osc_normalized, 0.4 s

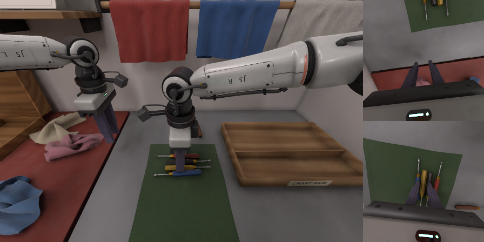R 439 4 35, 0 0 -100, 100 0 0, 27. L 519 234 81, 0 0 -100, -100 0 0, 36. Base. Camera 157 0 412, 80 0 -60, 0 -100 0

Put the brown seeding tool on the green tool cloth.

[0.000, -0.003, 0.015, 0.000, 0.000, 0.007, 0.58, 0.000, 0.000, 0.000, 0.000, 0.000, 0.000, 0.44, 0.000, 0.000, 0.000]
